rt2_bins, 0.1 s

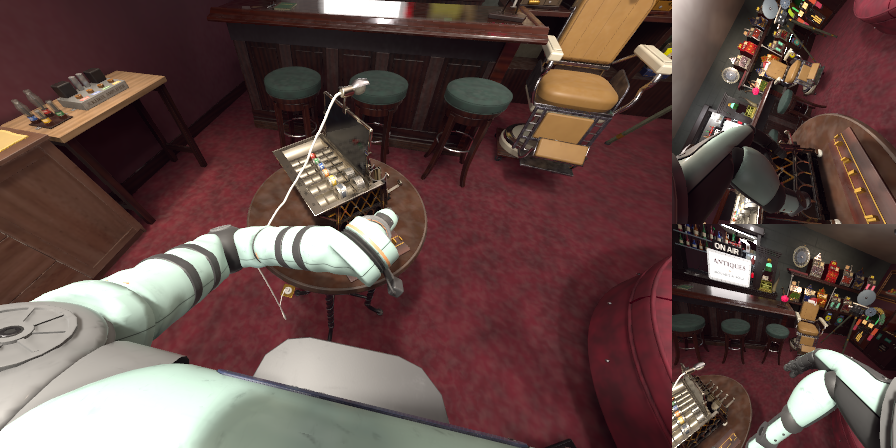R 306 -151 667, 27 40 -87, 82 -57 0, 81, tips 13 -10 103, 18 89 104, 3 90 105. L 370 -13 180, 34 18 -92, -86 45 -23, 33, tips 12 -8 105, 13 -70 105, 5 -37 62. Base. Head 11 52. Camera 69 13 589, 60 12 -79, 19 -98 0

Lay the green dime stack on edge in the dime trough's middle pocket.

1 128 128 128 128 128 128 0 128 128 128 128 128 128 128 128 128 128 128 128 128 128 128 150 128 128 128 128 128 128 128 128 128 128 128 128 128 128
